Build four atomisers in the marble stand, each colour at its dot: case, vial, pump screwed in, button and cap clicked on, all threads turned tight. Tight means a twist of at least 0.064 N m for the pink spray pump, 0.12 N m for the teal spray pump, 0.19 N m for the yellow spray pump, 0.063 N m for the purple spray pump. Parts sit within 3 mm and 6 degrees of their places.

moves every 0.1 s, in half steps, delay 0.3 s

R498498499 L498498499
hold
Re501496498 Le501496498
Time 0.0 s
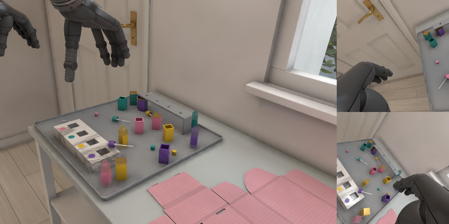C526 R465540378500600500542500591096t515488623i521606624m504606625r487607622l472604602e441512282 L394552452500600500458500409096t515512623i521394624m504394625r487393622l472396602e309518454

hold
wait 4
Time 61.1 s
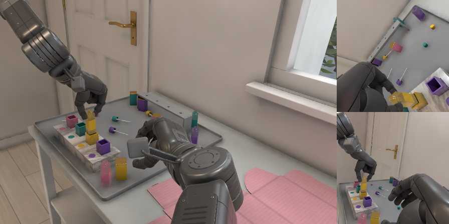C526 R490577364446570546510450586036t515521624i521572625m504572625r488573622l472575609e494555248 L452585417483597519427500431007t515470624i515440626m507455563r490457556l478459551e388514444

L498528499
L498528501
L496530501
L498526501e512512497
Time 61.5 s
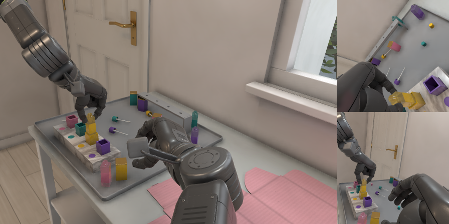C526 R490577364446570547510450586036t515521624i521572625m504572625r488573622l472575609e494555248 L452588417484597518427501431007t515470624i515440626m507455563r490457556l478459551e388516444

L498520501
L498512501502500499500
hold
hold
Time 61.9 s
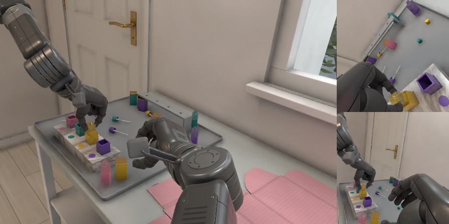C526 R490577364446570546510450586036t515521624i521572625m504572625r488573622l472575609e494555248 L452594417483597518427501431007t515470624i515440626m507455563r490457556l478459551e390519445

Lt502485495
hold
hold
Lt501492498i501507498
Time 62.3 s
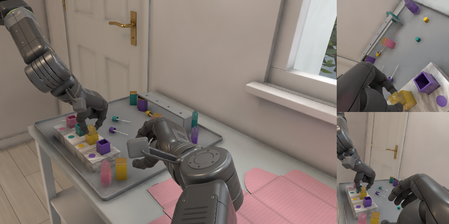C526 R490577364446570547510450586036t515521624i521572625m504572625r488573622l472575609e494555248 L452596417484597519427501431007t515470624i515440626m507455563r490457556l478459551e391520444

Lt499500500i500501500
Lt500501500i500499500
Lt500502500i500499500
Lt500502500i500498500
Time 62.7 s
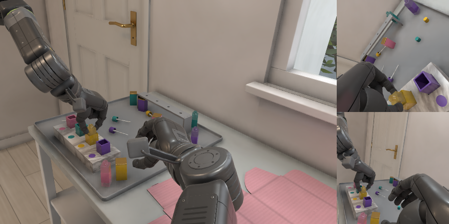C526 R490577364446570547510450586036t515521624i521572625m504572625r488573622l472575609e494555248 L452596417484597519427501431008t516470624i515439626m507455563r490457556l478459551e391520444

Lt500502500i500498500
Lt500504500i500494499m500502503r500500503l500501501
Lt500502500m500502505r500501504l500502505
Lm499501508r500503505
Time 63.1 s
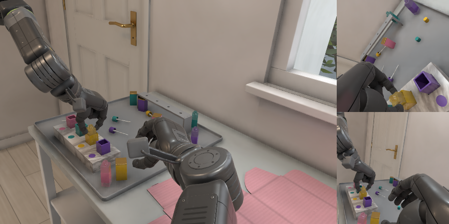C526 R490577364446570547510450586036t515521624i521572625m504572625r488573622l472575609e494555248 L452596417484597519427501431011t515472624i515438626m507455563r490457556l478459551e391520444

Lr500502505l500501503
L498488499500502500500t500501500i500499500m500500503r500500504l501500502
L499468496498504499500m500500502r500499503
L504454484497512497500m500500502r500500502l501500502
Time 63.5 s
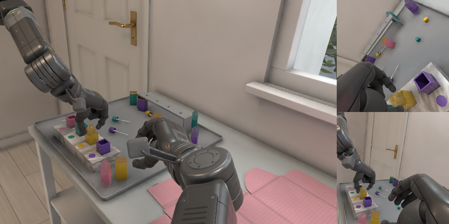C526 R490577364446570547510450586036t515521624i521572625m504572625r488573622l472575609e494555248 L452596417484597519427501431016t515475624i515432625m506457570r490459561l478461556e391520444

L512456468495524495500m500500502l500500502
L518470452492532494500m500499502r500501501
L522478449490536494500r500500501l500500501e498492499
L522486449490536494500e501496498
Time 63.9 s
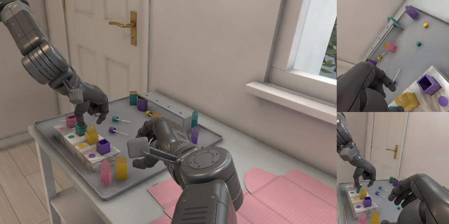C526 R490577364446570547510450586036t515521624i521572625m504572625r488573622l472575609e494555248 L453591415486597519424501435017t515476624i515431625m506457573r490459565l479461558e389518445

L522488449488538495500
L520492449488538495500
L520492451488536495500
L520496451489536497500
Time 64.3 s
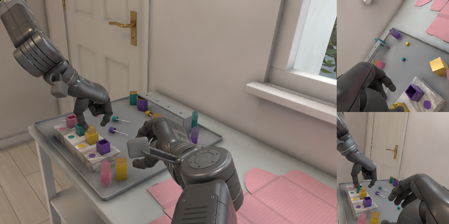C526 R490577364446570547510450586036t515521624i521572625m504572625r488573622l472575609e494555248 L457587406492598516412501452017t515476624i515431625m506456574r490460566l479461559e389516444

L522498451489536497500
L522500451489536499500
L524502448487536499500e515514496
L522510451487534499500e517516495
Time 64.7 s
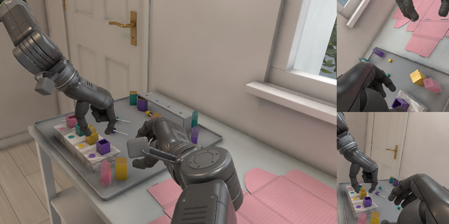C526 R490577364446570547510450586036t515521624i521572625m504572625r488573622l472575609e494555248 L462586395498600509402500478017t515476624i515431625m506456574r490460566l479461559e389518445

L518518460489530499500
L509518473494520500500
L503508487
L499500496
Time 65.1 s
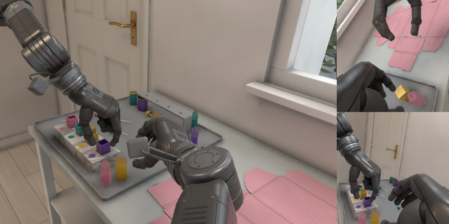C526 R490577364446570547510450586036t515521624i521572625m504572625r488573622l472575609e494555248 L467588385500600502400500501017t515476624i515431625m506456574r490460566l479461559e392521444

hold
hold
hold
hold
L496498501
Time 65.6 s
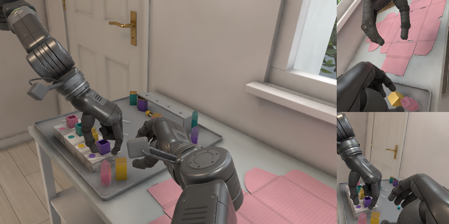C526 R490577364446570547510450586036t515521624i521572625m504572625r488573622l472575609e494555248 L468590383500600500400500507017t515476624i515431625m506456574r490460566l479461559e394524444

L497498503
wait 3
L498520499
L497540497
L497550497
L498540501
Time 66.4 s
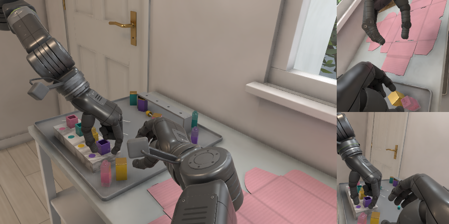C526 R490577364446570547510450586036t515521624i521572625m504572625r488573622l472575609e494555248 L468590383500600500400500507017t515476624i515431625m506456574r490460566l479461559e393524444

L498532501
L498524499
L498512499
hold
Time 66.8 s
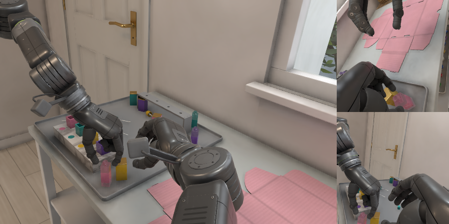C526 R490577364446570546510450586036t515521624i521572625m504572625r488573622l472575609e494555248 L468599383500600500400500507017t515476624i515431625m506456574r490460566l479461559e395529444

hold
Lt500497500i499501500
Lt500495500i499504500
Li500504500
Lt500496500i500504500
Lt500496500i500504500
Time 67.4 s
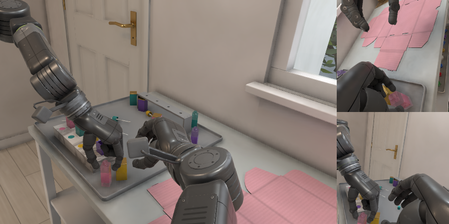C526 R490577364446570547510450586036t515521624i521572625m504572625r488573622l472575609e494555248 L468601383500600500400500507016t515474624i515431625m506456574r490460566l479461559e396532445

Lt500496500i500504500
Lt500496500i501505500
Lt500498499i500503499
Lt501492497i501508497m500500498r500500498l500500499
Lt501487496i502513496m500500497r500500497l501500497
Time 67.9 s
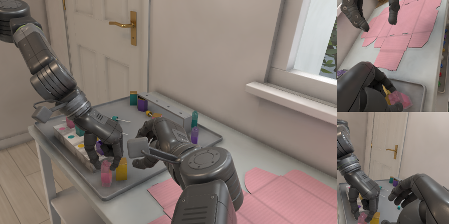C526 R490577364446570547510450586036t515521624i521572625m504572625r488573622l472575609e494555248 L468601383500600500400500507008t515469625i515436626m506456574r490460566l479461559e396532445

Lt501486496m500500497
Li502512496m500500497r500500497l501499497
Li502513496m500500497r500500497
Lm500500497l500500498
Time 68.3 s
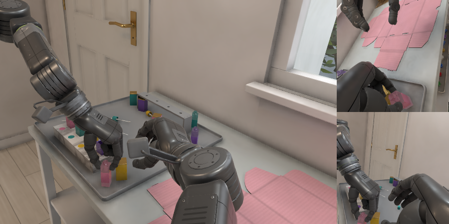C526 R490577364446570547510450586036t515521624i521572625m504572625r488573622l472575609e494555248 L468601383500600500400500507006t515468624i515438625m506456573r490460564l479461558e396532445

Lm500500497r500500497l500500498
hold
L496486501500502500500m500500497r499499497l500499498
L495466503500504500500e488472503
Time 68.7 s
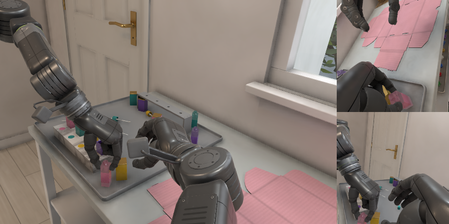C526 R490577364446570547510450586036t515521624i521572625m504572625r488573622l472575609e494555248 L468601383500600500400500507006t515468624i515438625m507456568r491460560l479460554e396532445

L488442518500510500500m500500497l500499498e471456508
L473426538500516500500r500499499e438446523
L458424559500524500500
L447430574498528501500
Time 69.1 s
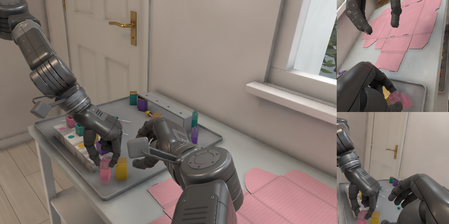C526 R490577364446570547510450586036t515521624i521572625m504572625r488573622l472575609e494555248 L468598383500600500400500509006t515468624i515438625m507456565r490459557l479459552e395530445

L445440581498530501500t502487496m500499499r500499499
L442446586500532500500
L442454586500534500500
L439460589500536500500
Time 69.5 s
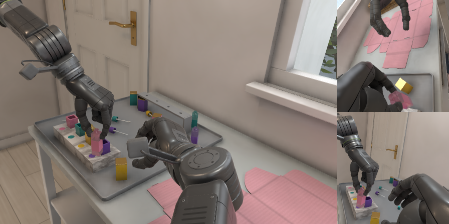C526 R490577364446570547510450586036t515521624i521572625m504572625r488573622l472575609e494555248 L460584395500600500403500524006t515468624i515438625m507456564r490458557l478459551e380522450

L437468591500536500500e412526513
L435474592500536500500
L436482593500534500500
L435494592501532502500
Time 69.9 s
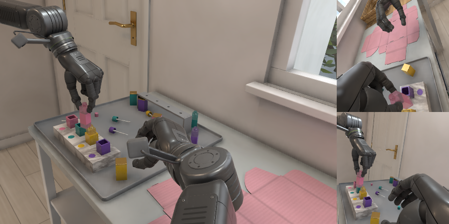C526 R490577364446570547510450586036t515521624i521572625m504572625r488573622l472575609e494555248 L449576411500600500411500545006t516468624i515438625m507455563r490458556l478459551e360525456

L440514586501530502500
L447536574501528502500e463530500
L462548553502522499500e479524499
L477548531502516499500e492518500
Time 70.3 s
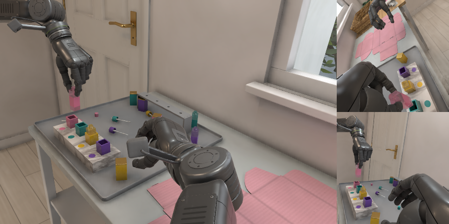C526 R490577364446570547510450586036t515521624i521572625m504572625r488573622l472575609e494555248 L437573429500600499422500563006t516468624i515438625m507455563r490458556l478459551e345531457

L490536511500510500500
hold
hold
L499498498502500499500
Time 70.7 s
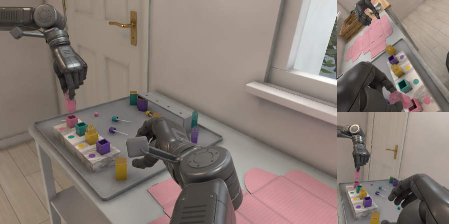C526 R490577365446570546510450586036t515521624i521572625m504572625r488573622l472575609e494555248 L431582439500600500432500573006t516468624i515438625m507455563r490458556l478459551e340536457

hold
hold
hold
L498496501
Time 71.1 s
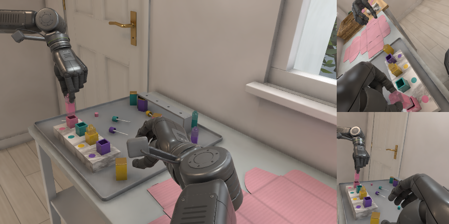C526 R490577365446570546510450586036t515521624i521572625m504572625r488573622l472575609e494555248 L431584439500600500433500574006t516468624i515438625m507455563r490458556l478459551e340537457

L498498501
L498502501499498498500
L498508501501496496500
L498508499
L498508499
L499506498
L500512500
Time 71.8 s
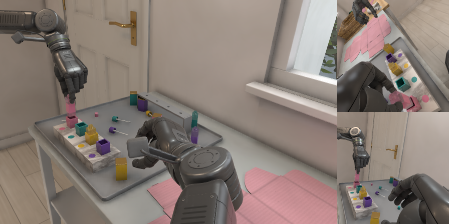C526 R490577365446570546510450586036t515521624i521572625m504572625r488573622l472575609e494555248 L431584439501600500432501573006t516468624i515438625m507455563r490458556l478459551e339537457

L500520500
L498526501
L498528499
L498528499
